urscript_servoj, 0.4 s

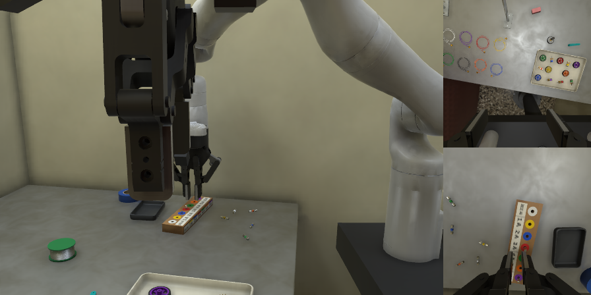R joints -155 -57 -106 102 -58 68 -31, 493 -450 69, 0 -4 -100, 99 -14 0, 14. L joints 25 16 4 84 -1 80 158, 454 165 307, 0 0 -100, 0 -100 0, 85. Camera 416 404 368, 1 -97 -23, -100 -1 0
servoj([-2.7070, -0.9913, -1.8517, 1.7879, -1.0061, 1.1805, -0.5475]) # right
rq_move(213) # right
servoj([0.4391, 0.2812, 0.0616, 1.4603, -0.0170, 1.4016, 2.7647]) # left
rq_move(0) # left

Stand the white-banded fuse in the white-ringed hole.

servoj([-2.3245, -1.2505, -1.6594, 1.9175, -0.8901, 0.9918, -0.8477]) # right
servoj([0.4388, 0.2806, 0.0614, 1.4612, -0.0173, 1.4005, 2.7651]) # left
